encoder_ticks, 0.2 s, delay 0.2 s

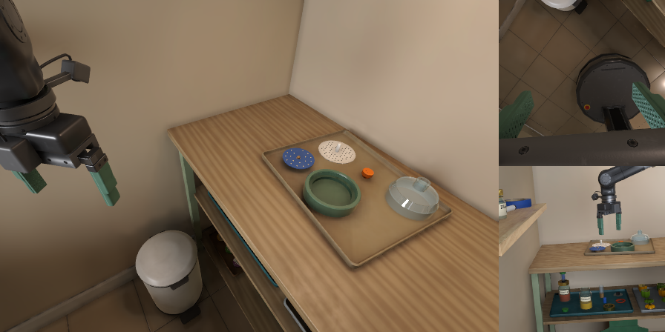R joints -34 24 88 0 69 34, 462 193 235, 0 0 -100, 0 -100 0, 110. Torso joints 480. Base. Camera 258 -88 520, 74 8 -67, 16 -99 5
1662,2316,3045,2048,2831,2434,110,480,0,0,2048

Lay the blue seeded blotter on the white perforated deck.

1662,2317,3045,2048,2831,2434,110,480,75,22,2048
